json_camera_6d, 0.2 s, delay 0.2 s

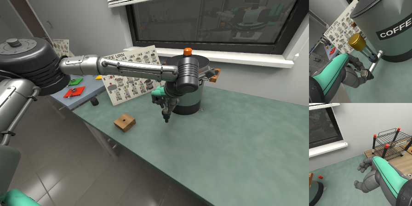R 435 -61 158, -23 26 94, 94 -20 29, 34, tips 15 22 124, 24 71 125, 6 72 125, -10 40 66, -21 39 60. L 50 18 461, 5 75 66, 47 57 -68, 23, tips 16 -26 125, 24 -62 126, 7 -66 127, -10 -40 66, -21 -39 60. Base. Head 20 24. Camera 1182, -9 -77 -63
{"right": {"position": [0.435, -0.061, 0.158], "rotation": [-0.262, -0.946, 0.193, 0.937, -0.201, 0.285], "gripper": 0.034, "thumb": [0.015, 0.022, 0.124], "index": [0.024, 0.071, 0.125], "middle": [0.006, 0.072, 0.125], "ring": [-0.010, 0.040, 0.066], "little": [-0.021, 0.039, 0.060]}, "left": {"position": [0.050, 0.018, 0.461], "rotation": [0.882, -0.344, 0.323, 0.469, 0.568, -0.676], "gripper": 0.023, "thumb": [0.016, -0.026, 0.125], "index": [0.024, -0.062, 0.126], "middle": [0.007, -0.066, 0.127], "ring": [-0.010, -0.040, 0.066], "little": [-0.021, -0.039, 0.060]}, "base": [0.000, 0.000, 0.000], "head": [0.348, 0.426]}

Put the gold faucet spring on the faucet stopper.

{"right": {"position": [0.435, -0.061, 0.158], "rotation": [-0.262, -0.946, 0.193, 0.937, -0.202, 0.285], "gripper": 0.034, "thumb": [0.015, 0.022, 0.124], "index": [0.024, 0.071, 0.125], "middle": [0.006, 0.072, 0.125], "ring": [-0.010, 0.040, 0.066], "little": [-0.021, 0.039, 0.060]}, "left": {"position": [0.045, -0.024, 0.427], "rotation": [0.884, -0.343, 0.318, 0.465, 0.570, -0.677], "gripper": 0.027, "thumb": [0.015, -0.026, 0.125], "index": [0.024, -0.068, 0.126], "middle": [0.007, -0.068, 0.125], "ring": [-0.010, -0.040, 0.066], "little": [-0.021, -0.039, 0.060]}, "base": [0.000, 0.000, 0.000], "head": [0.347, 0.426]}
